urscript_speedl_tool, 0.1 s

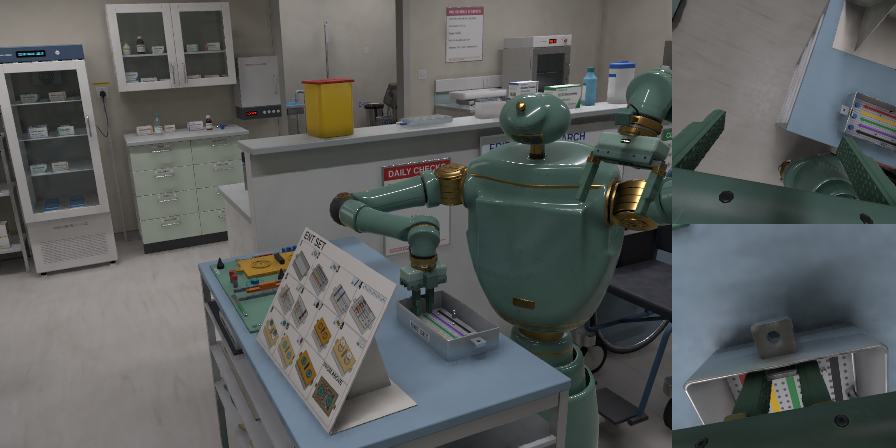R 192 657 1370, -1 100 2, 92 0 39, 24. L 481 290 1015, -39 90 -22, -50 -1 87, 110. Base. Camera 679, -1 29 96, 100 5 0

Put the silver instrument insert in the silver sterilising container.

speedl(in_tool([-0.001, -0.003, 0.004, -0.02, 0.05, 0.00]), a=5) # right
rq_move(177) # right
speedl(in_tool([0.000, 0.000, 0.000, 0.00, 0.00, 0.00]), a=5) # left
rq_move(0) # left
set_base([0.000, 0.000, 0.00])
